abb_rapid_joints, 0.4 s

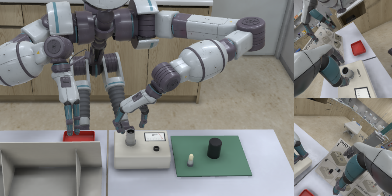R joints 108 58 -49 136 65 -102 65, 610 -198 987, 0 0 -100, 100 0 0, 119, tips 21 -14 152, 30 130 154, 6 130 155. L joints 142 49 -104 123 110 -47 -21, 581 29 891, -1 0 -100, -5 100 0, 59, tips 22 -18 153, 30 -97 155, 6 -97 154. Torso joints 277. Camera 1825 -279 1935, -78 23 -58, 25 97 5
T_ROB_R: MoveAbsJ [108.3,57.6,-49.4,135.8,64.9,-102.1,65.4], vmax, fine, tool0;
T_ROB_R: g_MoveTo 119.0;
T_ROB_R: Set_thumb [21.3,-13.6,151.9];
T_ROB_R: Set_index [30.0,129.6,153.6];
T_ROB_R: Set_middle [5.7,130.2,154.5];
T_ROB_L: MoveAbsJ [141.8,49.3,-104.3,122.9,110.2,-47.2,-21.0], vmax, fine, tool0;
T_ROB_L: g_MoveTo 59.2;
T_ROB_L: Set_thumb [21.8,-17.8,153.2];
T_ROB_L: Set_index [29.6,-97.4,154.5];
T_ROB_L: Set_middle [5.5,-97.3,154.2];
Set_torso [277.0];

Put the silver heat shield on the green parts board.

T_ROB_L: MoveAbsJ [140.3,48.9,-106.4,123.2,107.4,-44.8,-21.3], vmax, fine, tool0;
T_ROB_L: g_MoveTo 47.8;
T_ROB_L: Set_thumb [20.9,-24.1,153.2];
T_ROB_L: Set_index [29.6,-91.4,154.5];
T_ROB_L: Set_middle [5.5,-92.3,154.2];
